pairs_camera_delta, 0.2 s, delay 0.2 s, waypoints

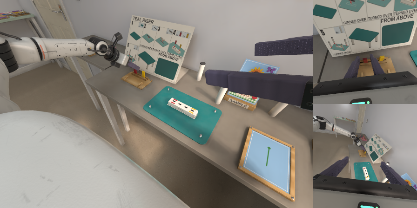R 151 -76 230, -46 -28 84, 83 -47 30, 128. L -130 -220 759, 42 7 91, 81 43 -40, 40. Base. Camera 463, 0 -68 -73

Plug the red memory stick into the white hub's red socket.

R: position x=-1 y=+0 z=+0 | L: position x=+0 y=+13 z=+14 rotation rx=-0.3 ry=-0.5 rz=-0.2 | base forward=+0 left=+0 turn_left=+0.0
